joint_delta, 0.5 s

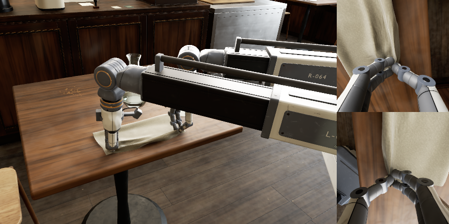R joints -8 91 94 -3 -88 46, 574 -110 762, 6 -4 -100, 79 -62 7, 0, tips 0 -7 145, 12 6 146, -12 6 146. L joints -8 90 255 3 -84 -54, 743 55 760, 10 -7 -99, -46 88 -11, 0, tips 0 6 144, 12 -5 146, -12 -5 147. Torso joints 491. Camera 420 653 1269, 22 -84 -50, -96 -27 4

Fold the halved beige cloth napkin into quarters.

R500500500500500500517t500489501i500511501m500511501 L501500500500500499516t500511501i500489500m500489500
